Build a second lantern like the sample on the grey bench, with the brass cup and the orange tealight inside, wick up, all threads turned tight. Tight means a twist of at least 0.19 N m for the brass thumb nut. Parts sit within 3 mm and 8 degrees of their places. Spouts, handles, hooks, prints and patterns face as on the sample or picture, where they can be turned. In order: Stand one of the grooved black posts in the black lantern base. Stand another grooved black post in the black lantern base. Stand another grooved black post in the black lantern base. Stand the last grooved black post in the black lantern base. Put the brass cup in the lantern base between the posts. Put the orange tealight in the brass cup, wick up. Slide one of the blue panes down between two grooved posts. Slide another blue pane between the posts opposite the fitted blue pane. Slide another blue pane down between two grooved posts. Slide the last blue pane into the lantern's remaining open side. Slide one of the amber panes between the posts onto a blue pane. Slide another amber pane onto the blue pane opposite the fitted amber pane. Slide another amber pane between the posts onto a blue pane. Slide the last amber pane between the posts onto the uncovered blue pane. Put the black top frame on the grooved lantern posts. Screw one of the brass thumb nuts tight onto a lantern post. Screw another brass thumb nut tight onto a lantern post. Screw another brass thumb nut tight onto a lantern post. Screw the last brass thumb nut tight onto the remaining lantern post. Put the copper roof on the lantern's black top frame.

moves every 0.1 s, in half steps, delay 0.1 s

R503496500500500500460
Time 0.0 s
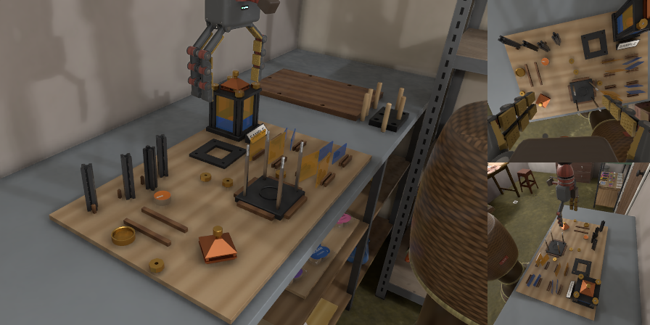C530 R500574443500600500567500574132e583440429

R495494504500502500460
R486490511500504500460
R464504522500510500500
R440528536500516500500
R421548545500522500460
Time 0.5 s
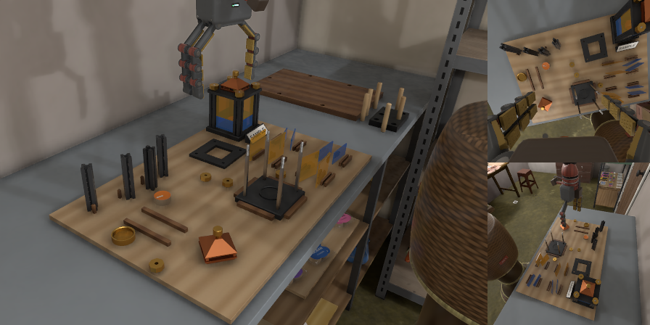C530 R493575447501600500572499569125e576445431

R414552549501524502460
R412552550501524502460
R415550550500522503460
R423554547500520503460
R430558541501520504460
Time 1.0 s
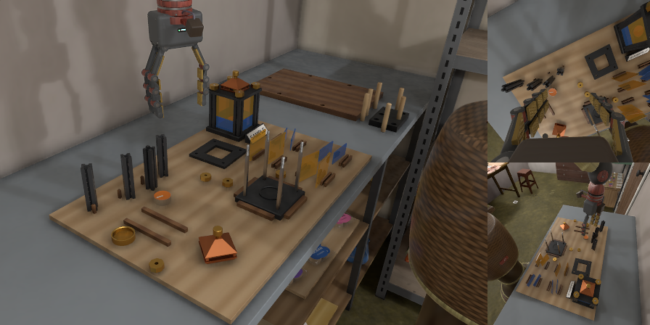C530 R470590460502600500584499553081e556464439

R454558528502514503460
R475548514502506503461
R495528504
hold
hold
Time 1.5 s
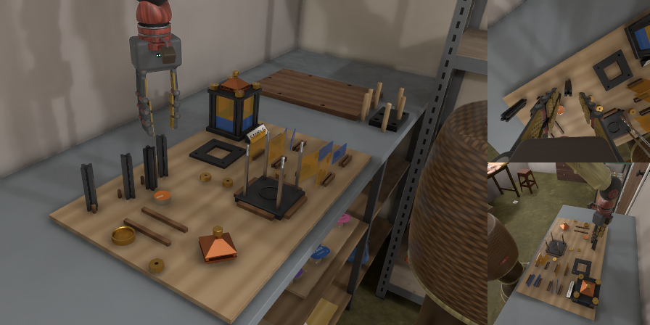C530 R464601464501600500588499548035e549474442

hold
R502498499
hold
hold
R504492499
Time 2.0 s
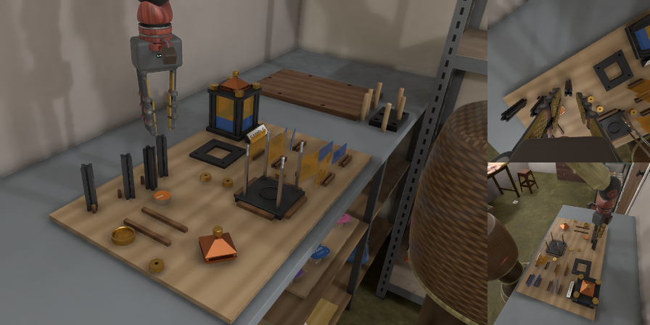C530 R463601463501600501588499548033e549474441

hold
hold
hold
hold
R501504502500506500500
R501512502500510500500
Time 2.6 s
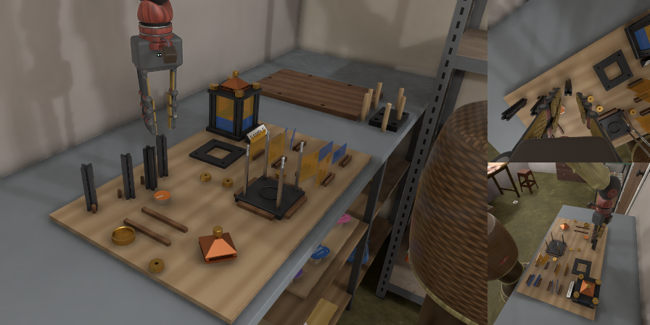C530 R463600463501600501588499548033e549474441

R501520502500510500500
R501522502498508501500
R503526500
R503528500500502500500
R503526500
